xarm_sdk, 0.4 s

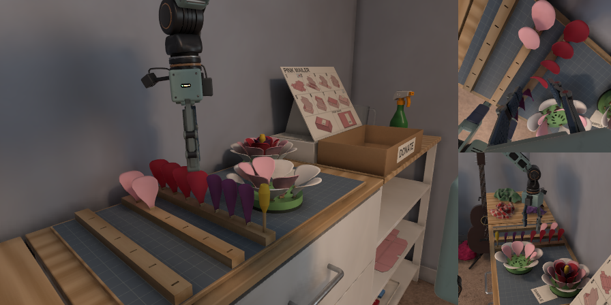R 570 -15 944, -2 -2 -100, 76 -65 0, 66. Base. Camera 75 369 1108, 69 -68 -25, -71 -70 -3
arm.set_servo_cartesian([570.3, -14.8, 944.1, -179.7, 1.4, 49.4])
arm.set_gripper_position(405)
base.move(0.0, 0.0, 0.0)

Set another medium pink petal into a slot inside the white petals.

arm.set_servo_cartesian([632.9, 35.9, 942.0, -180.0, 0.6, 12.4])
base.move(-0.1, 0.0, 0.0)
